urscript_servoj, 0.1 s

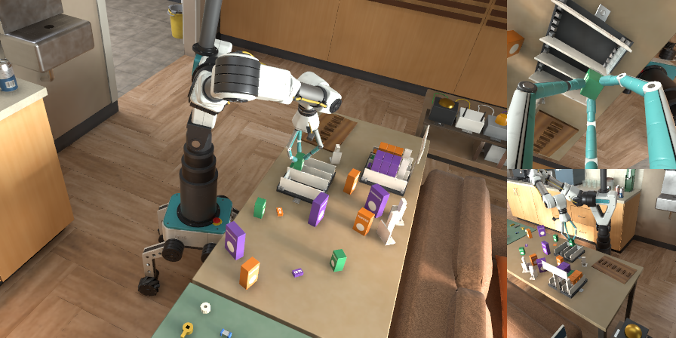R joints -10 128 17 130 -59 55 64, 386 -193 916, 5 17 -98, -94 35 2, 28, tips 0 -17 197, 19 10 199, -20 11 199. Torso joints 237. Base. Camera 236 -1366 1781, 0 78 -63, 99 7 8
servoj([-0.1776, 2.2349, 0.2904, 2.2776, -1.0279, 0.9516, 1.1134])
rq_move(214)
set_thumb([0.000, -0.017, 0.197])
set_index([0.019, 0.010, 0.199])
set_middle([-0.020, 0.011, 0.199])
set_torso([0.237])
set_base([0.000, 0.000, 0.0000])

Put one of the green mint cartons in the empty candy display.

servoj([-0.1863, 2.2471, 0.2937, 2.2789, -1.0310, 0.9447, 1.1212])
rq_move(235)
set_thumb([0.000, -0.010, 0.195])
set_index([0.001, 0.004, 0.193])
set_middle([-0.001, 0.005, 0.193])
set_base([0.000, 0.000, 0.0002])
